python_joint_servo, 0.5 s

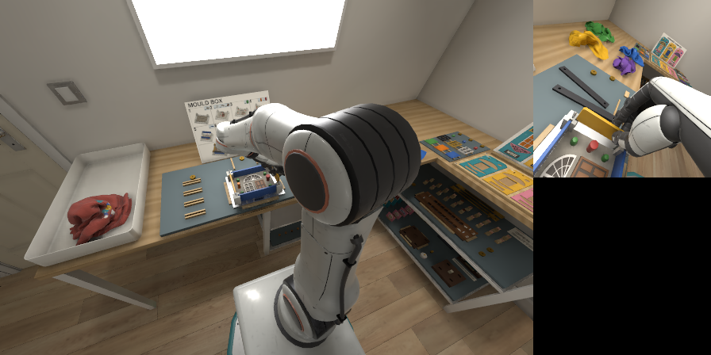R joints -10 3 120 -72 84 100, 518 -91 113, 7 -13 -99, -1 -99 13, 0, tips 21 56 176, 34 77 178, 9 78 178, -14 61 79, -31 59 72. Torso joints 403. Base. Camera 16 130 669, 64 -23 -74, -34 -94 0
arm.servo_j([-0.174, 0.059, 2.090, -1.255, 1.463, 1.747])
arm.gripper.move(0.000)
arm.move_thumb(0.021, 0.056, 0.176)
arm.move_index(0.034, 0.077, 0.178)
arm.move_middle(0.009, 0.078, 0.178)
arm.move_ring(-0.014, 0.061, 0.079)
arm.move_little(-0.031, 0.059, 0.072)
torso.move(0.403)
base.move(0.000, 0.000, 0.000)

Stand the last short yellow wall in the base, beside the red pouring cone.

arm.servo_j([-0.169, 0.100, 2.050, -1.245, 1.502, 1.681])
arm.move_thumb(0.023, 0.080, 0.167)
arm.move_index(0.031, 0.065, 0.173)
arm.move_middle(0.008, 0.067, 0.172)
arm.move_ring(-0.014, 0.062, 0.079)
arm.move_little(-0.030, 0.059, 0.072)
